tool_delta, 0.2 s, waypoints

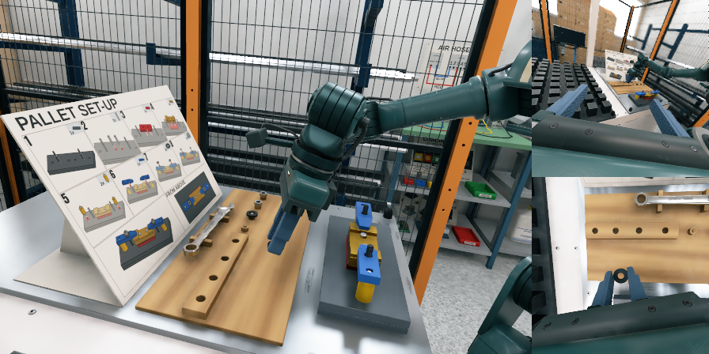R 38 272 439, -29 96 0, 0 0 100, 24. L 370 89 -32, -71 7 70, 70 -3 72, 110. Base. Camera 376, 3 37 93, 100 -8 0

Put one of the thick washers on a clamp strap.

R446504470501499494490 L500500500
